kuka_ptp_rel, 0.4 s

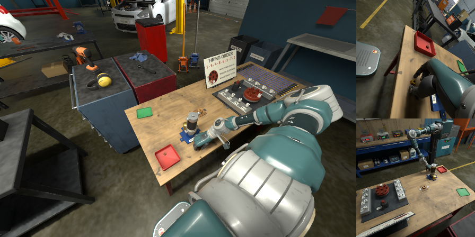R joints -12 88 -42 101 -38 26 76, 291 -362 855, 0 0 -100, 45 89 -1, 13, tips 15 27 125, 15 66 125, 7 44 74, -10 40 66, -21 39 60. Torso joints 833. Base. Head -38 50. Camera 111 -53 1550, 51 -39 -77, -62 -79 0

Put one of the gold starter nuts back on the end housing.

PTP_REL {A1 -0.01, A2 -0.01, A3 0.01, A4 -0.07, A5 0.11, A6 0.06, A7 -0.12}
GRIP(0.2)
SET_thumb({thumb_x 0.1, thumb_y 4.4, thumb_z 0.0})
SET_index({index_x 0.8, index_y -3.9, index_z 0.4})
